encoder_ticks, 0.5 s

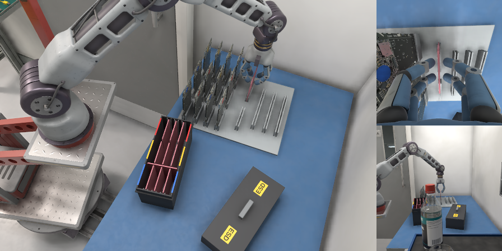R joints -26 48 77 0 55 39, 894 297 105, 0 0 -100, 97 -23 0, 15, tips 18 -15 147, 18 16 147, -18 15 147, -18 -15 147. Torso joints 384. Base. Camera 763 -469 916, -8 54 -84, 99 14 0
1750,2590,2929,2051,2672,2497,15,18,-15,147,18,16,147,-18,15,147,-18,-15,147,384,0,0,2048

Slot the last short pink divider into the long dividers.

1750,2593,2930,2051,2668,2497,4,18,-11,147,18,10,147,-18,9,147,-18,-10,147,384,0,0,2048
